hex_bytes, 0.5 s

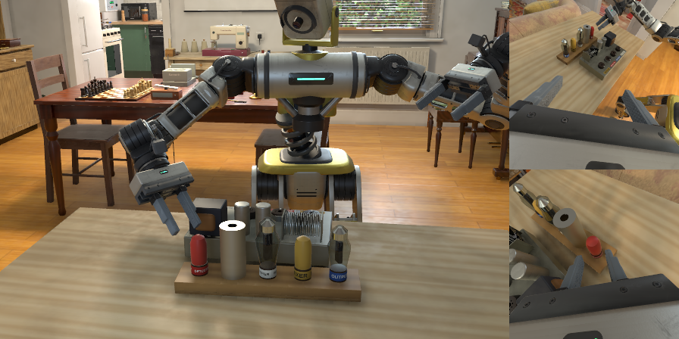R -140 425 975, 49 69 -53, -74 0 -67, 40. L 394 248 1174, -78 56 -28, -34 0 94, 110. Camera 1355, 0 31 95, 100 1 0

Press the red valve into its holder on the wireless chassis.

7F38149FE800800800A32800800800800800800000
